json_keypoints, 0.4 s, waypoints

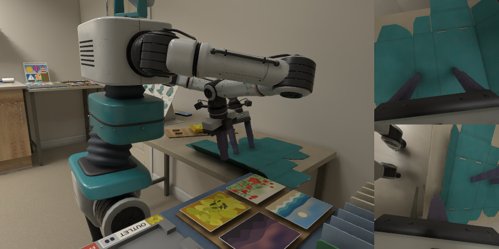R 368 -126 60, 25 3 -97, 96 13 26, 0. L 580 -21 18, 5 -34 -94, -99 -15 0, 108. Base. Camera -242 -797 415, 53 81 -26, 84 -54 2
{"right": {"points": [337.9, -129.0, 176.3, 358.7, -127.2, 57.8, 377.9, -124.6, 62.9]}, "left": {"points": [573.1, 20.4, 130.7, 516.7, -30.5, 18.1, 642.8, -11.4, 18.4]}, "base": [0.0, 0.0, 0.000]}

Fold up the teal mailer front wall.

{"right": {"points": [396.8, -120.9, 185.7, 405.4, -120.4, 65.5, 425.3, -117.9, 68.7]}, "left": {"points": [570.9, 19.9, 119.9, 513.5, -30.0, 7.2, 640.2, -11.5, 7.2]}, "base": [-0.2, 0.0, 0.000]}
